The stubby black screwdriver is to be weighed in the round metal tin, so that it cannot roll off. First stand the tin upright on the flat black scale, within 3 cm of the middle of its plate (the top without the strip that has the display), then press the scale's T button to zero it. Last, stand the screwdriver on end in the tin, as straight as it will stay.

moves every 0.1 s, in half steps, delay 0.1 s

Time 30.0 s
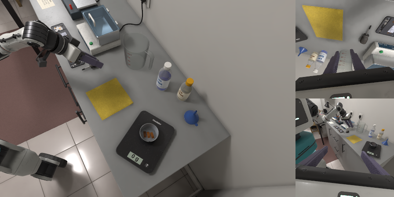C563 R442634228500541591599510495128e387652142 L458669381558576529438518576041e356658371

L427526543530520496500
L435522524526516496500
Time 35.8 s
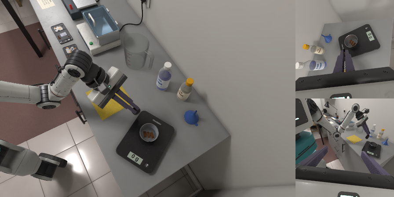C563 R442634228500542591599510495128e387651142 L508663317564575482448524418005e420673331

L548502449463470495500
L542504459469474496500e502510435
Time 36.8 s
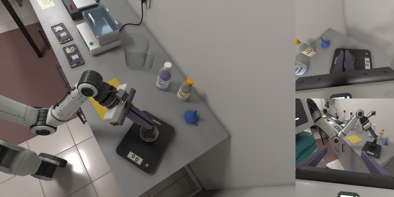C563 R442634228500541591599510495128e387652142 L519665305572566477470500405005e420675310

L499528497e486508468
L499532497e485506463
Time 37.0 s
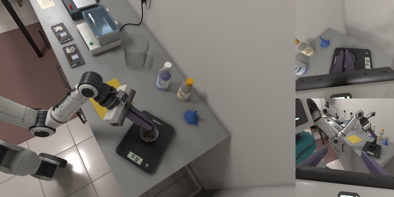C563 R442634228500541591599510495128e387652142 L519668305572566477470500405005e419676306

L498530499e487504464
L498524499
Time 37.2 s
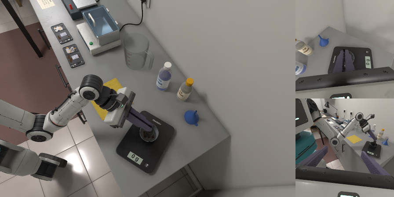C563 R442634228500541591599510495128e387652142 L519672305572566477470500405005e417676302

L500516500
L500508500
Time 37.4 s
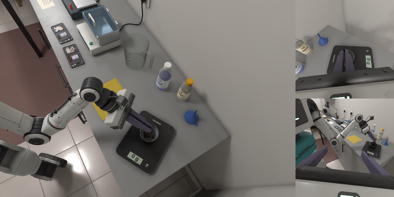C563 R442634228500541591599510495128e387652142 L519673305572566477470500405005e416677301

hold
hold
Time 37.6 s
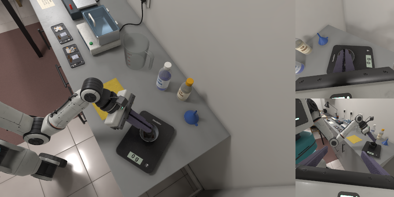C563 R442634228500541591599510495128e387652142 L519673305571566477470500405005e416677301

hold
hold
hold
L500498500
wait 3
L500500500
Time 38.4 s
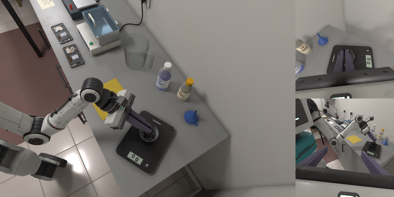C563 R442634228500541591599510495128e387652142 L519673305572566477470500405005e416677301

L500502500501500503500
L500504500
L500504500
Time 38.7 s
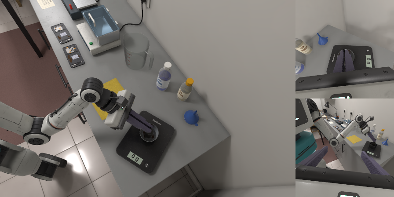C563 R442634228500541591599510495128e387652142 L519674305571567478470500405005e416677302

L500504500
L500504500
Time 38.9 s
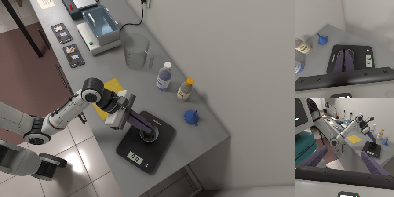C563 R442634228500541591599510495128e387652142 L519674305571567478470500405005e416677302

L500506500
L500508500
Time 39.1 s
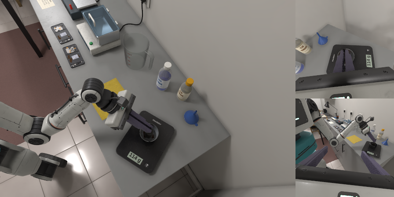C563 R442634228500541591599510495128e387652142 L519674305571567478470500405005e416677301

L500510500
L500500500
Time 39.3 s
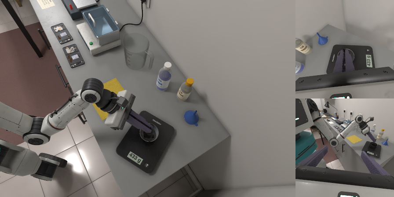C563 R442634228500541591599510495128e387652142 L519674305571566478470500405005e416677301

hold
L500500500500500500500
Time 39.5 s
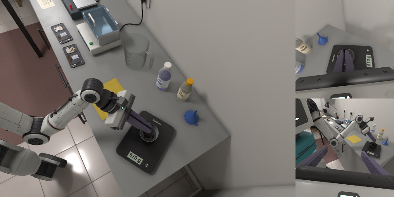C563 R442635228500541591599510495128e387652142 L519674305571567478470500405005e416677301

L500500500
hold
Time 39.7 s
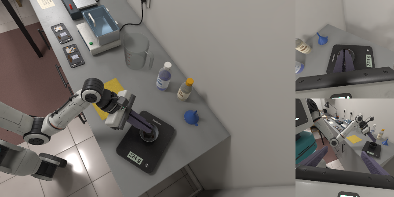C563 R442634228500541591599510495128e387652142 L519674305571567478470500405005e416677301

hold
L500502500500498500531
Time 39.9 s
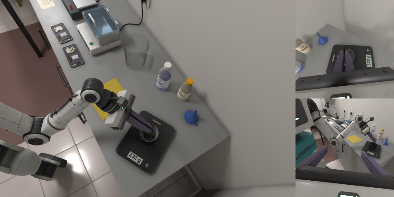C563 R442634228500541591599510495128e387652142 L519674305571567478470500405005e416677301

hold
hold
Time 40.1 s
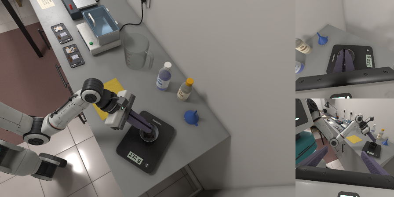C563 R442634228500541591599510495128e387652142 L519674305571567478471500404005e416677301

hold
hold
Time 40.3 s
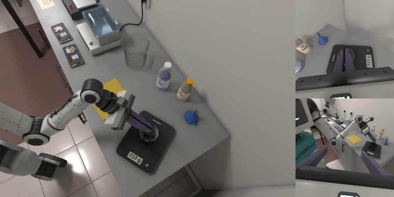C563 R442634228500541591599510495128e387652142 L519674305571567478471500404036e416677301

hold
hold
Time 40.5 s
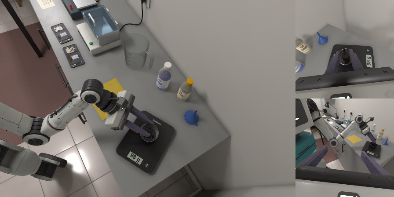C563 R442634228500541591599510495128e387652142 L519674305571567478471500404036e416677301

hold
hold
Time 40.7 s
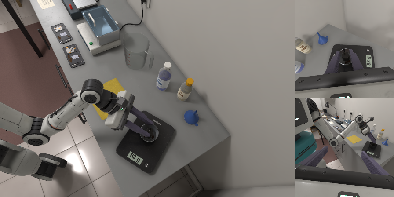C563 R442634228500541591599510495128e387652142 L519674305571567478471500404036e416677301

hold
hold
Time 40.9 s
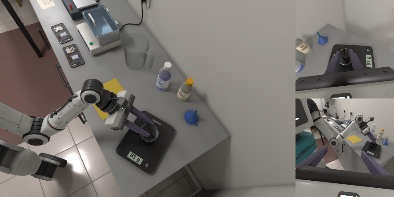C563 R442634228500541591599510495128e387652142 L519674305571567478471500404036e416677301

L489488504
L477476508
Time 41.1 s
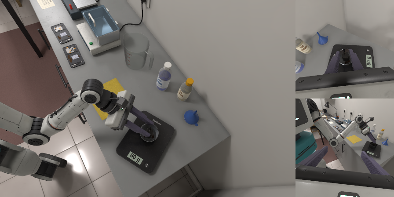C563 R442634228500541591599510495128e387652142 L518673305571567478471500404036e416677301

L469462511
L465452511
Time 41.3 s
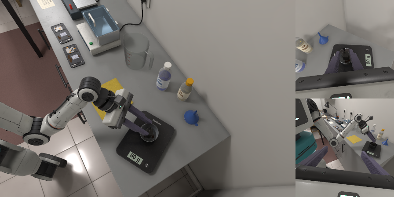C563 R442634228500541591599510495128e387652142 L514669306571566478471500404036e416677301

L463444510
L465440511
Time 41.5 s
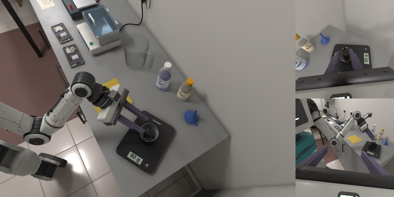C563 R442634228500541591599510495128e387652142 L511665307572566478471500404036e418676301

L469442511e530480515
L474448510
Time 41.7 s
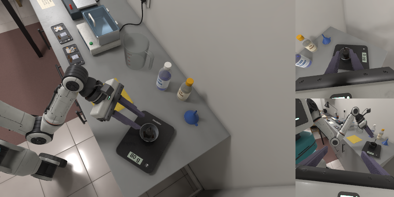C563 R442634228500541591599510495128e387652142 L506656309572566478471500404036e421674303

L479458508
L483468504e518490538
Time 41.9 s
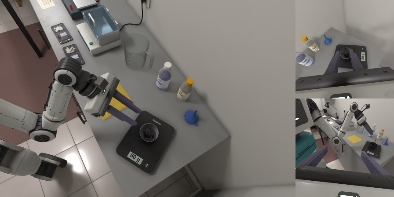C563 R442634228500541591599510495128e387652142 L504652310572566478471500404036e424672304

L490482502e508498543
hold
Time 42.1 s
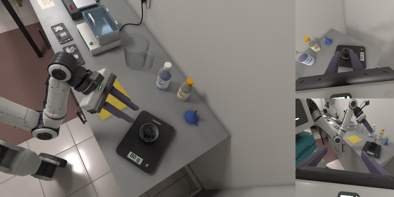C563 R442634228500541591599510495128e387652142 L503649310571567479471500404036e425672309

hold
hold
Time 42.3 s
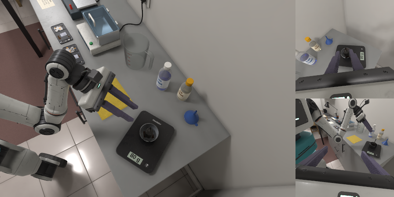C563 R442634228500541591599510495128e387652142 L503649310571567478471500404036e425672309

hold
hold
hold
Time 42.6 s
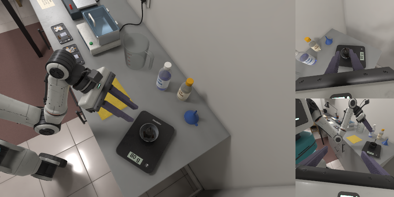C563 R442634228500541591599510495128e387652142 L503649310571567478471500404036e425672309

hold
L500502500
hold
L500500500
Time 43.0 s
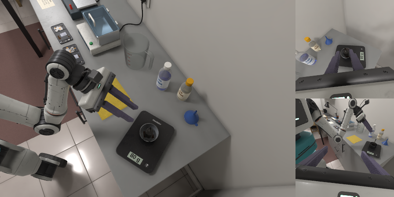C563 R442634228500541591599510495128e387652142 L503649310571567478471500404036e425672309

hold
hold
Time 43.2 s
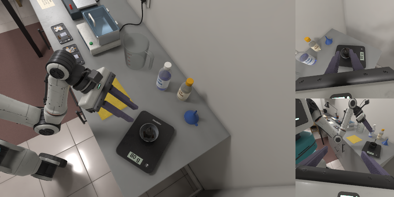C563 R442634228500541591599510495128e387652142 L503649310571567478471500404036e425672309

hold
hold
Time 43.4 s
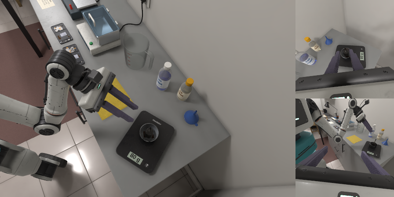C563 R442634228500541591599510495128e387652142 L503649310571567478471500404036e425672309

hold
hold
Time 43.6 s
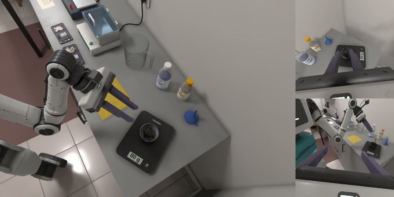C563 R442634228500541591599510495128e387652142 L503649310571567478471500404036e425672309

hold
hold
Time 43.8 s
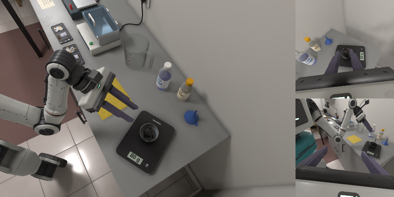C563 R442634228500541591599510495128e387652142 L503649310571567478471500404036e425672309

done
